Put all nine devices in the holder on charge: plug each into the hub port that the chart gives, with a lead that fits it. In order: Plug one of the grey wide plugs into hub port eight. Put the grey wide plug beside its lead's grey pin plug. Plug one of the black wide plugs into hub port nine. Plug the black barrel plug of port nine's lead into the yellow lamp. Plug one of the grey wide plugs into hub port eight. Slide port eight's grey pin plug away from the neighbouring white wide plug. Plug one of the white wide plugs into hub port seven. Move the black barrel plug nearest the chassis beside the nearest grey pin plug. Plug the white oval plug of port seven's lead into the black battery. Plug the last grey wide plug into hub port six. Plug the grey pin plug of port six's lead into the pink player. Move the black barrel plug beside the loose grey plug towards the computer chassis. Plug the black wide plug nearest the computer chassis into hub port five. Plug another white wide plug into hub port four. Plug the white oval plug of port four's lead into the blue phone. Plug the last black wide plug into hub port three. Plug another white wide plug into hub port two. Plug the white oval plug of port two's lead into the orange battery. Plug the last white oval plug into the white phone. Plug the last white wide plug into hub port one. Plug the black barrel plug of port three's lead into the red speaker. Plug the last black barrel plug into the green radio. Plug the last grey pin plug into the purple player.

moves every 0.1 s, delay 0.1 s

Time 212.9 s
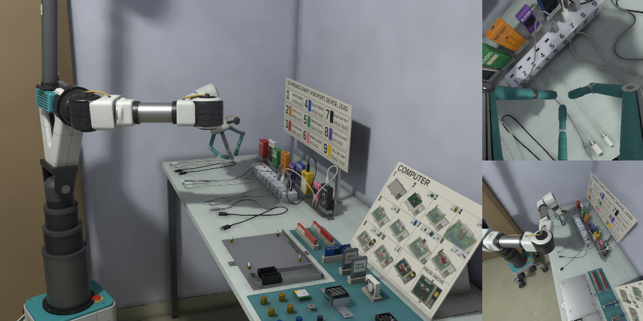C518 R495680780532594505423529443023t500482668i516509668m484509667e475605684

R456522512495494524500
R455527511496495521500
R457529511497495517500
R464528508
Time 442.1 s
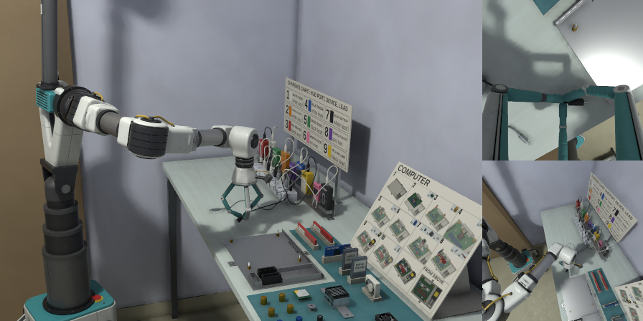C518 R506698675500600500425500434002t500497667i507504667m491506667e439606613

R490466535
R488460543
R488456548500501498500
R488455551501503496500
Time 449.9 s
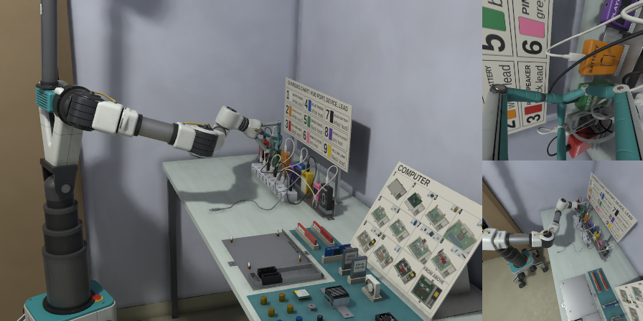C518 R548670822581546537444580523002t500496667i506502666m489503668e469636707

R497513502
R497513501
R498514501
R498515501
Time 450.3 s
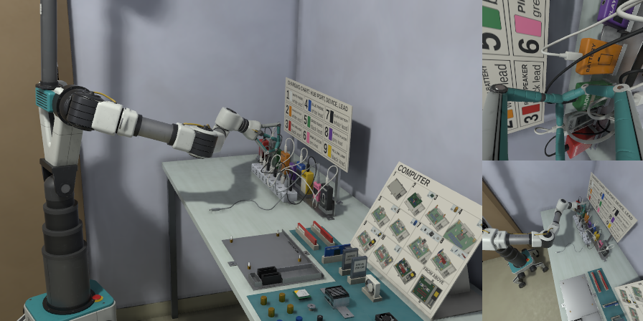C518 R548672822581546537444580523004t500496667i507501666m487501668e468637707

hold
hold
R498513501
R498511500
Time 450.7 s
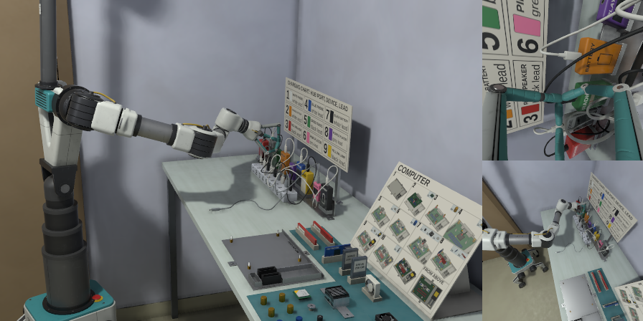C518 R548672823580546537444579523005t500495668i507501666m487500668e468637708

R498508500
R498506500
R498504500
R497502500
R497503500
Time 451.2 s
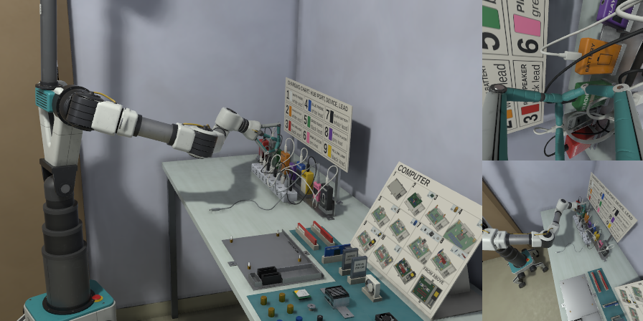C518 R548672822580547537443579523004t500495668i507501666m487500668e468637708

R496505500
R497506501
R498506502
R500507502
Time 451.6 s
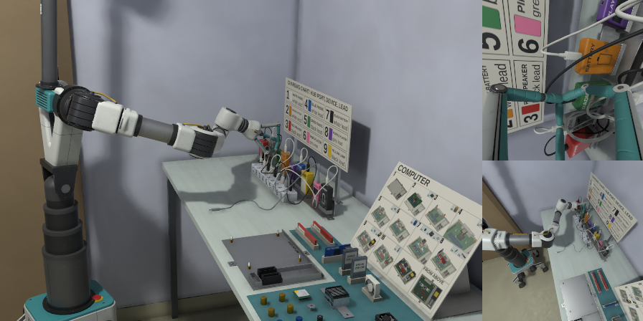C518 R548672822580547537444579523004t500496668i507502666m487501668e468637707

R501507501
R500507500
R499508499
R497508499
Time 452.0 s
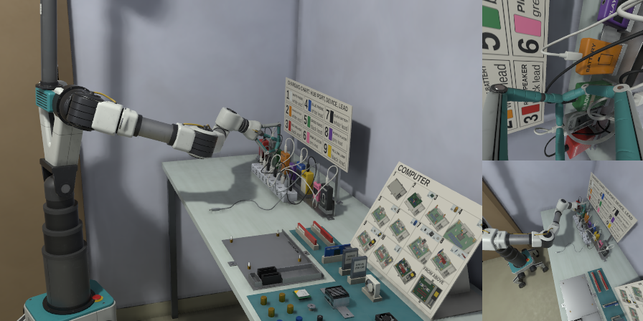C518 R548672822580547537444579523004t500496668i507502666m487501668e468637708

R496509500
R497509501
R498510502
R498512502
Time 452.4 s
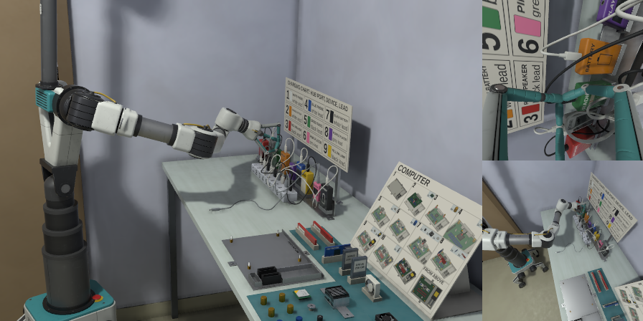C518 R548672822581546537444579523004t500496668i507502666m487500668e468637707

R498514501
R498514501
hold
hold
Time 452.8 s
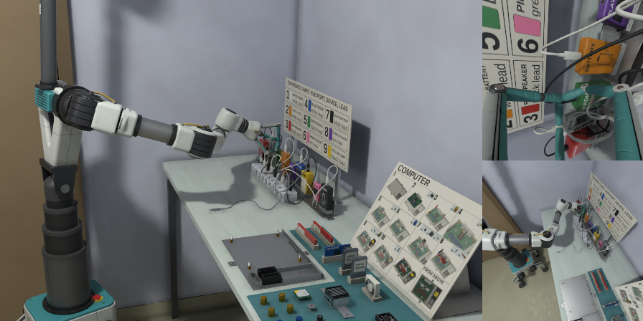C518 R548672823581546537444580523005t500495668i507501666m487500668e468637708

R498510501
R498506500
R497505500
R496505499
R496507499e501500497
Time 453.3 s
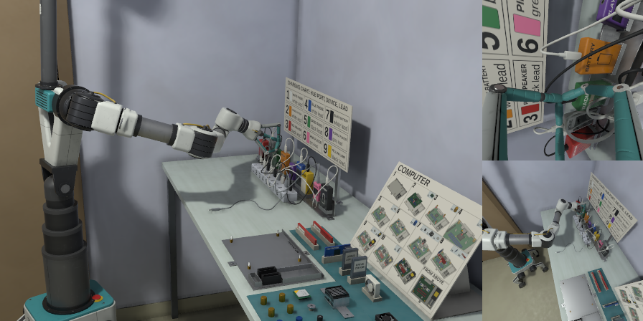C518 R548672823580547537443579523004t500495668i507501666m487500668e468637708

R496509499
R497511500
R498513500
R498514500
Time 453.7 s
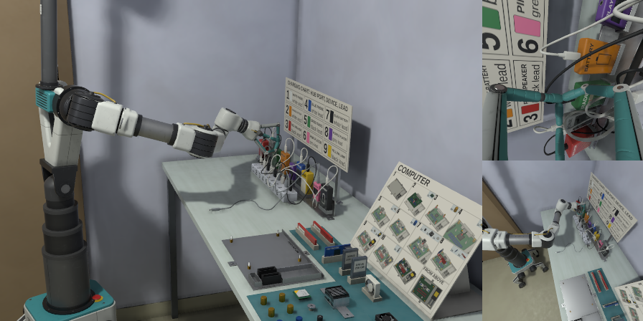C518 R547672822581546537444580523004t500495668i507501666m487500668e469636707

hold
R498511501
hold
hold
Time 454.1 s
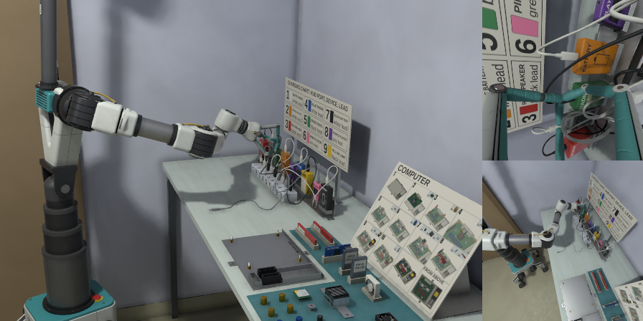C518 R547673822581546537444579523004t500495668i507502666m487500668e469637707

R499505501m509500496
R499501501t500502498i498501499m506501497
R499499501t500493499i504505500m501504498
Rt500487500i508507501m497507499
Rt500487501i508507501m496507500
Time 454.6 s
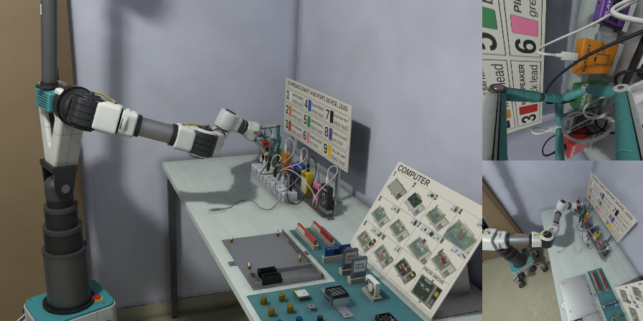C518 R547673822580547537443579522006t500494666i508502666m487500667e469636707

R498498500t500491501m496508502
R497497499m499506501
Rm501503500
R495495498m501501500
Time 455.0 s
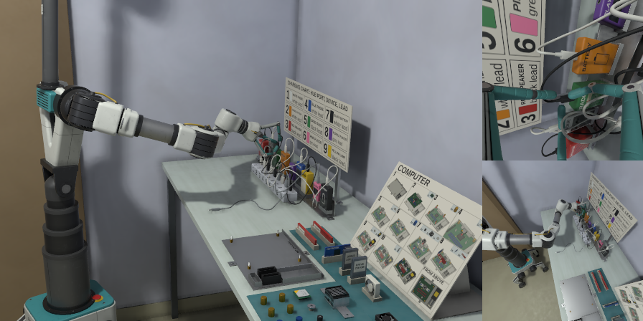C518 R547673822580547537443579522025t500481667i516509667m483508668e469636707

R494495498
R492494497
R490494496t500501500
R488493495
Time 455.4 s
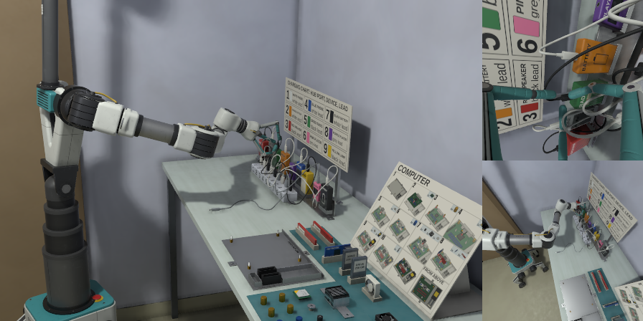C518 R546672822580547537444579522025t500480667i516509667m484510667e469636706

R486492494t500502500
R485491494
R484488493
R484482490
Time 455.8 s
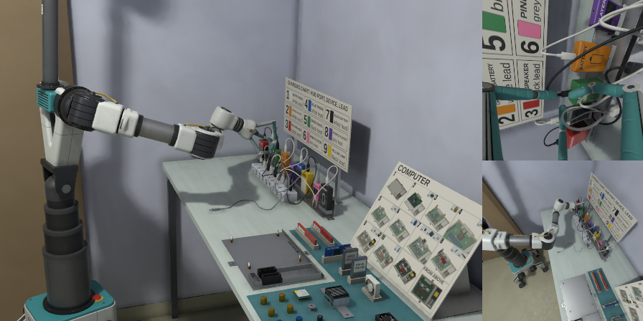C518 R542670820580547537443579522023t500483667i516509667m484510668e469636703

R485476484
R483477471
R481480457499500502500
R477485444496500506500
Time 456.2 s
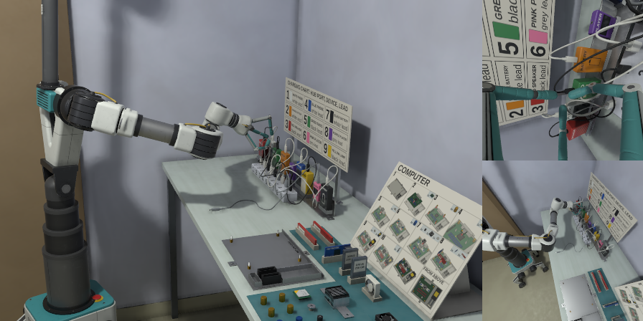C518 R537664815580547537444580522024t500483667i516509667m484510668e471634698

R476490437492499511500
R477497435488497514500e502477445
R477502436484495516500e500474446
R478505438483493516500e498473451
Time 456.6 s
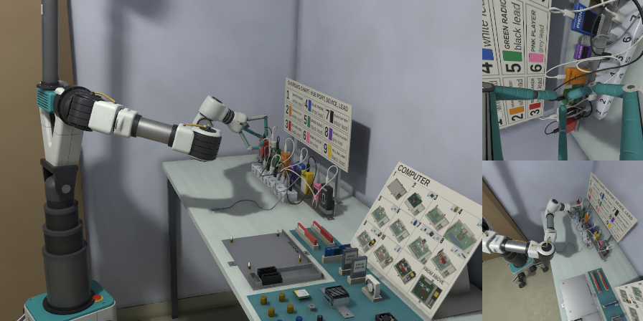C518 R530661796575556535436575517024t500483667i516509667m484510668e472630680

R479507442482492517500
R481509445482491517500
R482510448482490517500
R482511449483489517500
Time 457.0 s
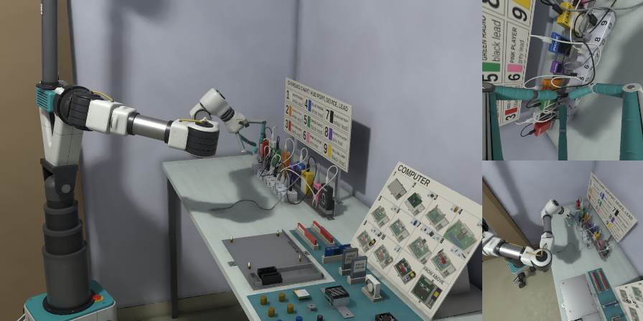C518 R523665776561574528423564498024t500483667i516509667m484510668e471621665

R482511450484488517500
R482512450484488517500
R483513450485487517500
R483515451486487518500
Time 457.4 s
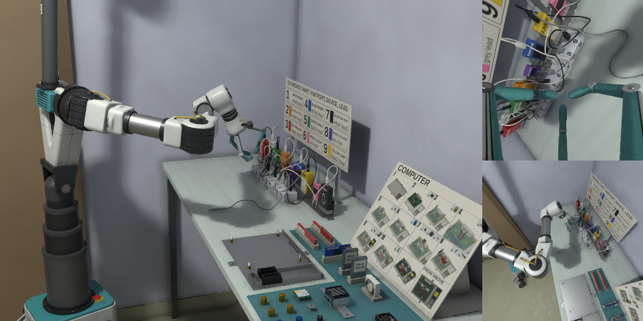C518 R516670758543588520415547477024t500483667i516509667m484510668e468616655

R483517450486487518500
R482519448487486518500
R481521446488486518500
R480525444489486517500
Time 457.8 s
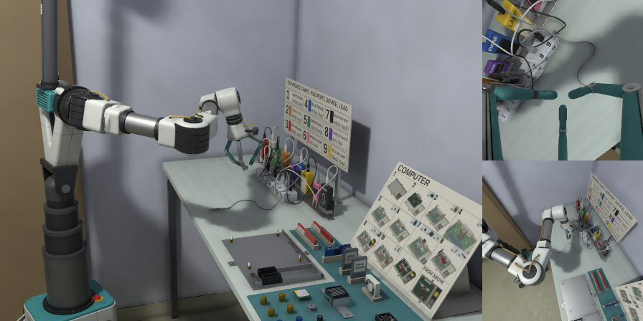C518 R509677741522597510413524458024t500483667i516509667m484510668e465614647

R479528443490486516500
R479531446493488512500
R480531452496490508500
R483529465498494504500
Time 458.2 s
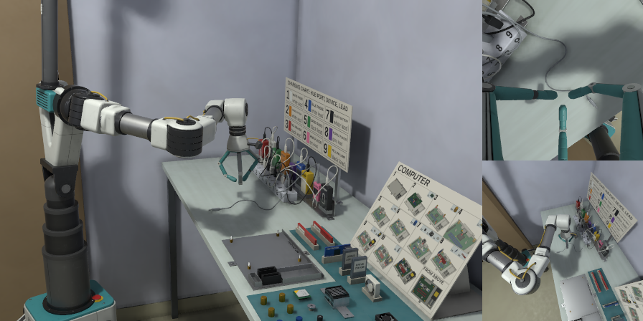C518 R502686723504600502418504443024t500483667i516509667m484510668e461613638

R487524477
R491515489
hold
hold
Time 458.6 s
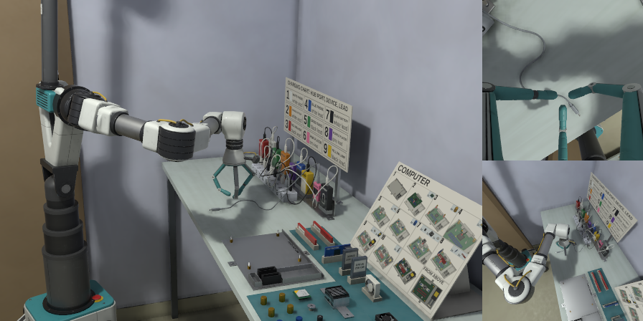C518 R497695713500600500421500439024t500483667i516509667m484510668e456614631

hold
hold
R499499500
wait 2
R492501501
R485504502500501500500
